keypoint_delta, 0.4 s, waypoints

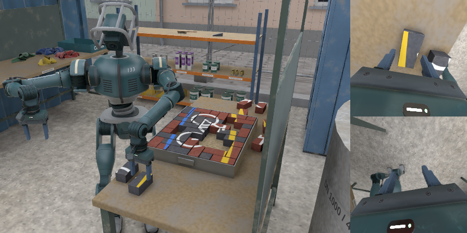R -618 641 1201, 0 100 0, -99 0 -10, 68. L -146 744 1056, 0 100 -1, -88 1 47, 68. Base. Camera 811, 0 41 91, 100 0 0

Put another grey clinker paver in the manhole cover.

R500500500 L500514500500500500500499500 B500500500
